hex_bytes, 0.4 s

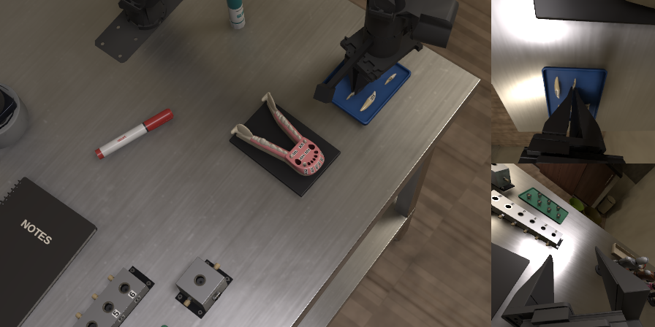R -471 1036 169, 72 51 -47, -12 -58 -81, 75. L 86 1146 611, 0 100 0, -63 0 77, 4. Camera 1166, -7 92 39, 100 8 0

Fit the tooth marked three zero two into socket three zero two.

8008008008008008000007F281A7518167E22AEF5E
